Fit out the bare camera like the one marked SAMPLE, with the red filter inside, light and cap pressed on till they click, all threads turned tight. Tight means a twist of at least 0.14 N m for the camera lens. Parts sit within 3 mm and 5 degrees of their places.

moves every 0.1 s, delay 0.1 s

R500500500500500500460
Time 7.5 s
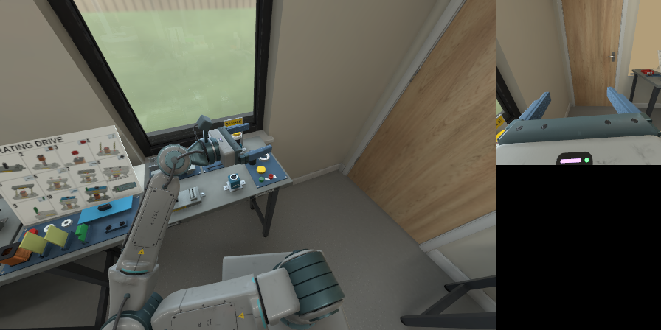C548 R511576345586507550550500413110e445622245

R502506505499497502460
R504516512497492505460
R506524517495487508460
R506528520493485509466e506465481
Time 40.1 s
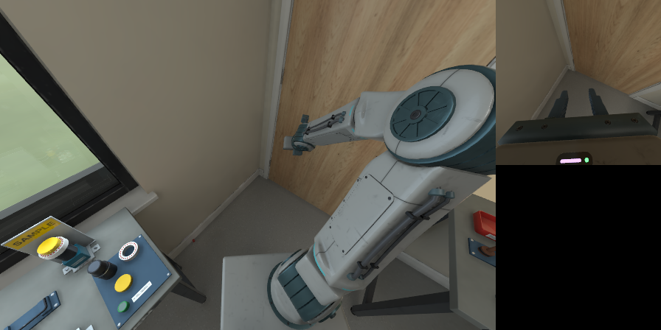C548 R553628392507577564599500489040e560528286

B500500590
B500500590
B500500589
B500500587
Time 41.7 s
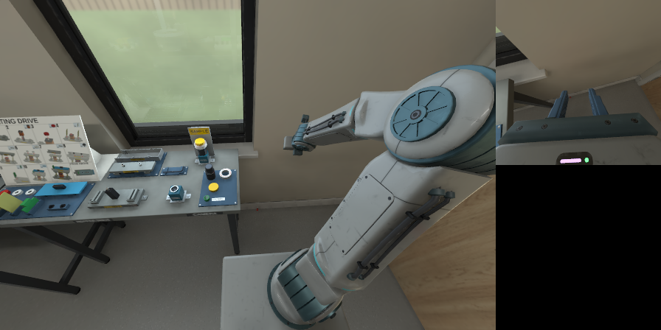C548 R553628392507577564599500489040e559528286

B500500511
R501500500
hold
hold
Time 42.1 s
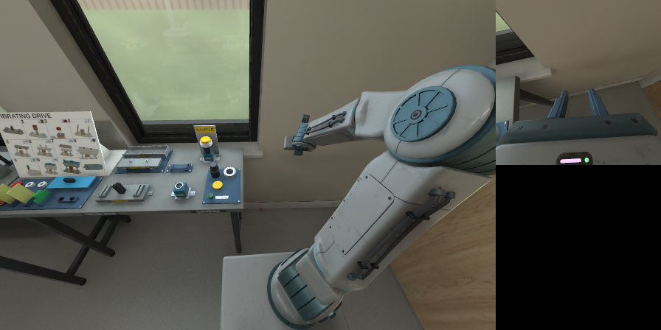C548 R554628392507577564599500489040e559528287

hold
B500500500
R500501500
R500504500e500504500
R500508500e500508500
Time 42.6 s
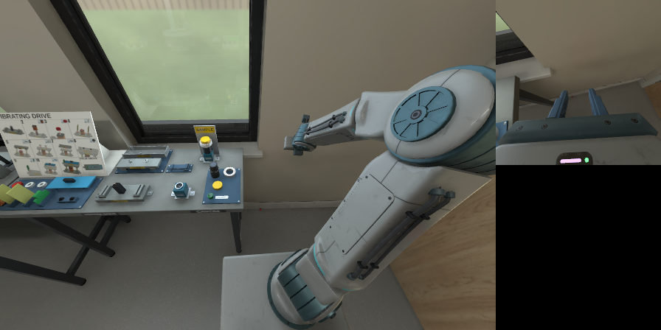C548 R554629392507577564599500489040e559528287

R500511500e500512499
R500514500e500515499
R500518500e500518500
R500521500e500520500
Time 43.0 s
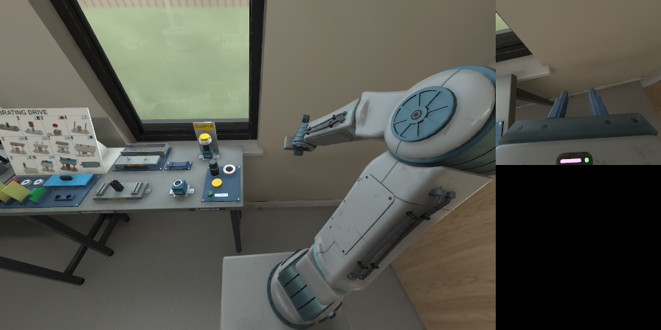C548 R554628392507577564599500489040e559527287

R500524500e500522502
R500527500e500523503
R500527500e500523503
R500525500e500522502
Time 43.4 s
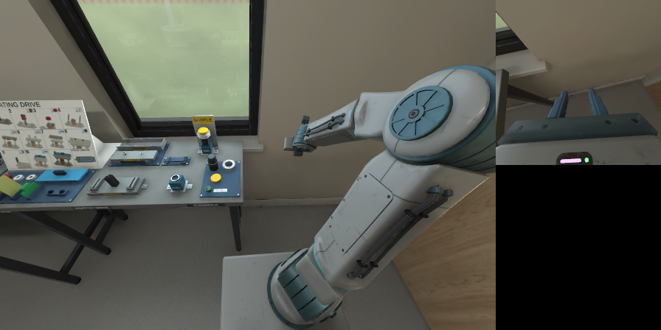C548 R554630392507577564599500489040e559527287

R500522500e500521500
R500521500e500521500
R500520500e500521499
R500520500e499521499
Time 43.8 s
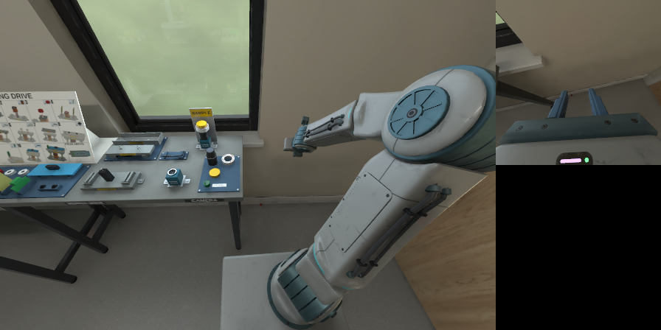C548 R554630392507577564599500489040e559527288

R500522500e499522500
R500523500e500522500
R500522499e500522500
R500520499e500521499
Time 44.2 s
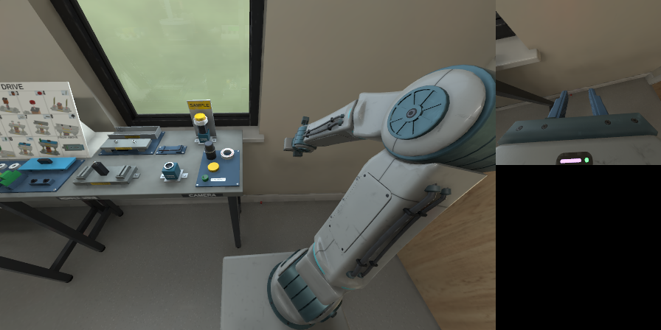C548 R554630392507577564599500489040e559527288

R500520500e500521499
R500522500e500522501
R500523500e500522501
R500522500e500522500
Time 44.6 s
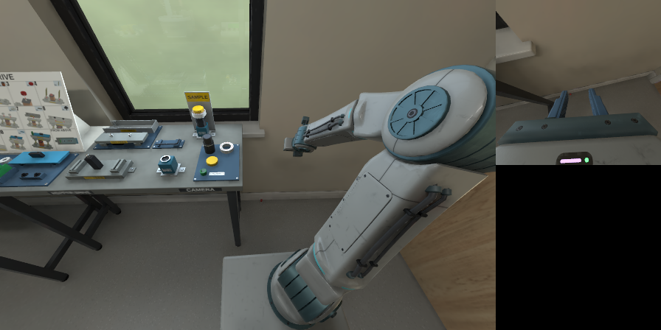C548 R554630392507577564599500489040e559527288

R500521500e500522499
R500522500e500522500
R500522500e500522500
R500522500e500522500
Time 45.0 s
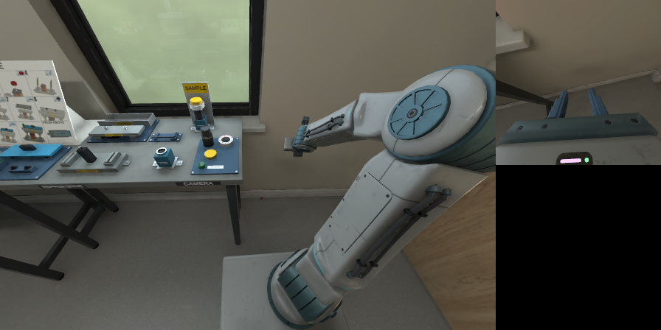C548 R554630392507577564599500489040e559527288

R500521500e500522499
R500522500e500522500
R500522500e500522500
R500522500e500522500
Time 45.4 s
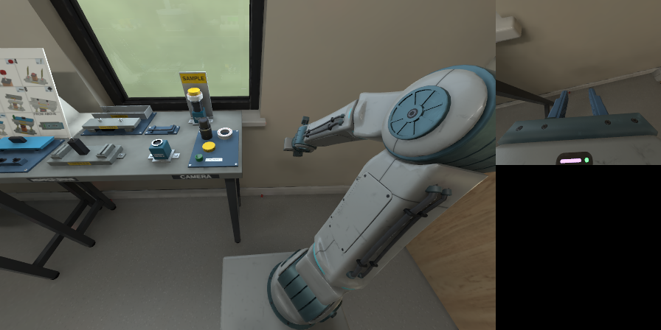C548 R554630392507577564599500489040e559527288

R500521500e500522500
R500522500e500522500
R500522500e500522500
R500523500e500522500
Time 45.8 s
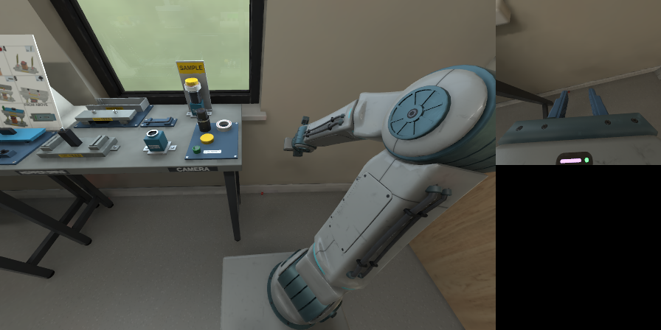C548 R554630392507577564599500489040e559527288

R500522500e500522500
R500521500e500522499
R500521500e500522499
R500522500e500522500
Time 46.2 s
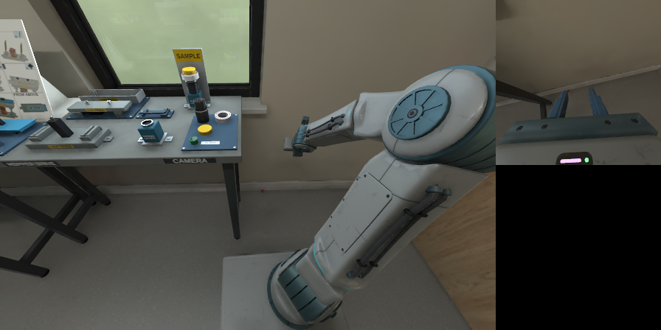C548 R554630392507577564599500489040e559527288

R500523500e500522501
R500522500e500522500
R500522500e500522499
R500521500e500522499
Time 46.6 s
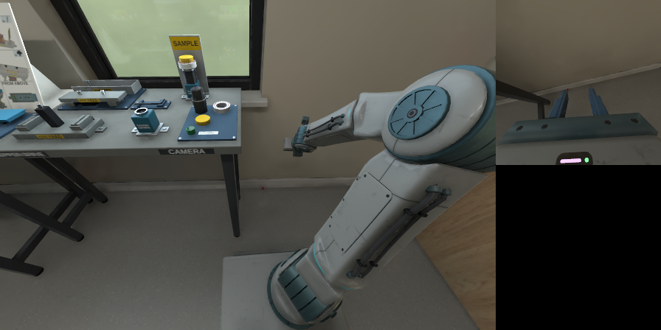C548 R554630392507577564599500489040e559527288

R500521500e500522499
R500518500e500521497
R500515500e500519496
R500511500e500514497
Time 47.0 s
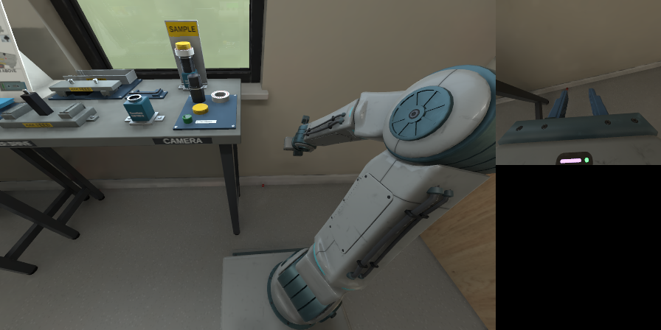C548 R554629392507577564599500489040e559527287

R500507500e500508499
R500504500e500503500
hold
hold
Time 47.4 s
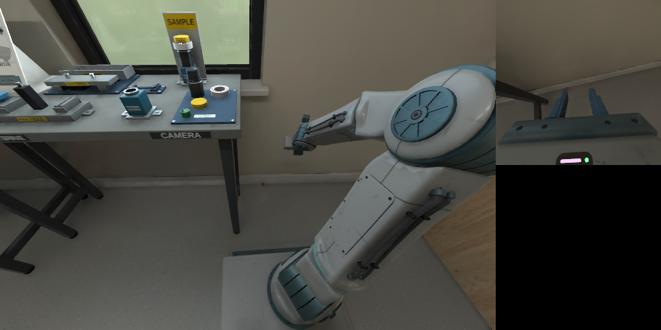C548 R554628392507576564599500489040e559528286

hold
hold
Re491498500
R500500500e484497501
Re482497501
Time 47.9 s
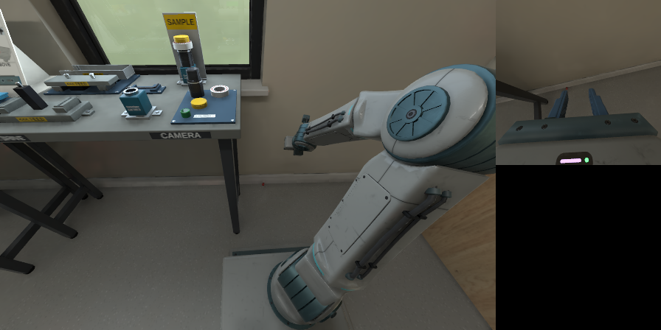C548 R554628392507577564599500489040e558527287

Re485497501
R500499500e486498500
Re488498500
hold
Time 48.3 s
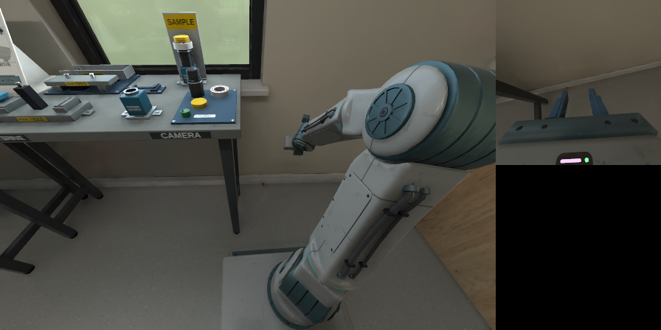C548 R554628392507577564599500489040e551526287

Re491499501
R500500500
Re491499500
hold
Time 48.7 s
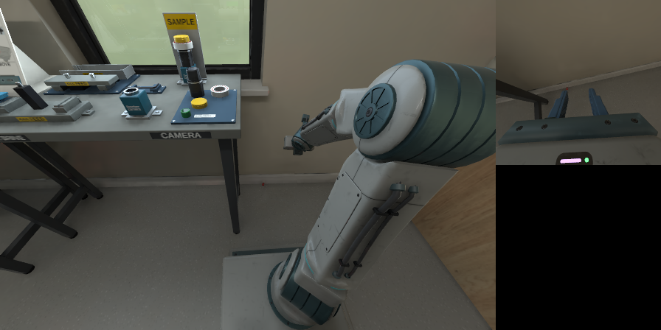C548 R553628392507577564599500489040e548526287

R499502501501500500494
R499508503
R496514505
R496517505
